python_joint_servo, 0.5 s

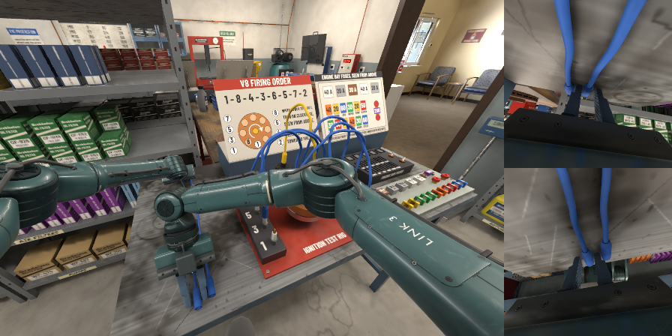R joints 86 -12 -103 73 118 -90 63, 290 109 898, -49 -16 -86, 33 -94 -1, 23. L joints 90 25 -117 61 54 -47 -100, 720 257 897, 67 23 -71, -32 95 0, 23. Torso joints 395. Base. Camera 118 -4 1342, 83 -4 -55, -5 -100 0
right.servo_j([1.500, -0.203, -1.802, 1.278, 2.064, -1.571, 1.091])
right.gripper.move(0.023)
left.servo_j([1.564, 0.441, -2.035, 1.066, 0.943, -0.820, -1.740])
left.gripper.move(0.023)
torso.move(0.395)
base.move(0.000, 0.000, 0.000)

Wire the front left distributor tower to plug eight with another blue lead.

right.servo_j([1.492, -0.206, -1.808, 1.266, 2.058, -1.570, 1.084])
right.gripper.move(0.000)
left.servo_j([1.556, 0.438, -2.036, 1.058, 0.934, -0.812, -1.733])
left.gripper.move(0.000)
